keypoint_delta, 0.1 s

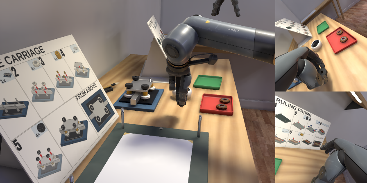R 410 101 1366, 0 100 0, -74 0 68, 96, tips 17 -13 122, 29 106 123, 6 107 125, -18 107 121. L 138 322 824, 0 100 -2, -13 -1 -99, 20, tips 17 -28 123, 25 -65 125, 6 -65 124, -13 -41 60. Camera 395, 0 34 94, 100 0 0

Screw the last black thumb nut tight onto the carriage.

R500500500500500501501500501 L486471538506501516493500487t501486496i499506499m500508497r500500499
